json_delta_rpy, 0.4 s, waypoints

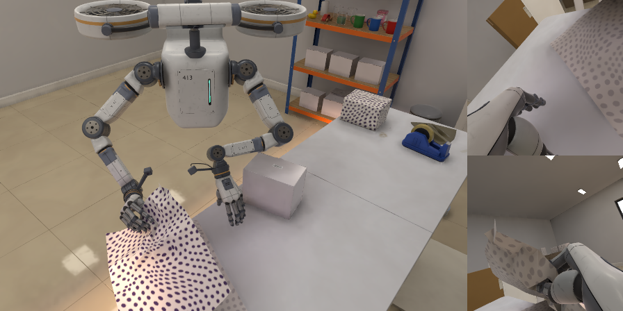R 513 -164 894, 73 65 -23, 62 -47 63, 0, tips 14 42 125, 26 48 125, 4 50 126, -12 47 122, -28 49 109. L 394 90 800, 0 2 -100, -92 -40 -1, 96, tips 15 12 123, 21 -101 126, 4 -106 126, -13 -107 122, -27 -101 104. Camera 1320 13 1694, -82 9 -57, 9 100 2

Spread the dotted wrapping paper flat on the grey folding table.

{"right": {"position": {"x": 14.6, "y": -21.8, "z": 23.9}, "rotation": {"roll": 8.4, "pitch": 2.3, "yaw": -3.6}, "thumb": {"thumb_x": 3.1, "thumb_y": 23.5, "thumb_z": -10.5}, "index": {"index_x": -6.8, "index_y": -11.1, "index_z": -5.0}, "middle": {"middle_x": 0.3, "middle_y": -8.1, "middle_z": -4.0}, "ring": {"ring_x": 0.0, "ring_y": 0.5, "ring_z": -0.1}, "little": {"little_x": 0.3, "little_y": 0.7, "little_z": 0.0}}, "left": {"position": {"x": 0.0, "y": -0.1, "z": -0.1}, "thumb": {"thumb_x": 0.0, "thumb_y": -0.5, "thumb_z": 0.1}, "index": {"index_x": 0.2, "index_y": -4.1, "index_z": -1.6}, "middle": {"middle_x": 0.0, "middle_y": -0.2, "middle_z": 0.0}, "ring": {"ring_x": 0.1, "ring_y": 0.9, "ring_z": 0.1}, "little": {"little_x": -0.8, "little_y": -3.2, "little_z": -2.1}}}
